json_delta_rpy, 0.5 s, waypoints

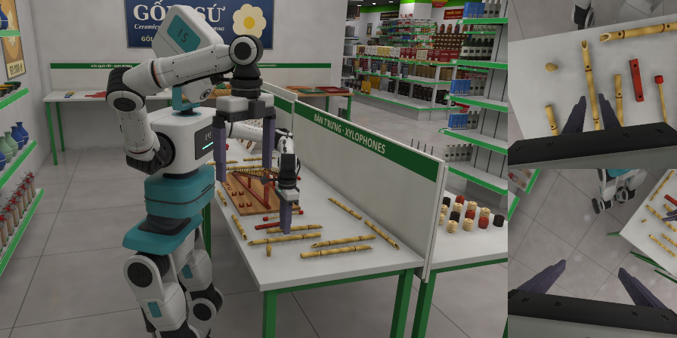R 420 -429 448, 0 0 -100, 50 87 0, 128. L 414 88 53, 1 0 -100, -54 84 0, 30. Base. Camera 688 -1266 739, -27 91 -31, 96 29 2

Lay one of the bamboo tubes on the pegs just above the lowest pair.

{"right": {"position": {"x": -0.1, "y": -0.2, "z": -0.2}}, "left": {"position": {"x": 1.5, "y": 1.1, "z": -38.1}, "rotation": {"roll": -0.1, "pitch": 0.2, "yaw": 0.5}}}
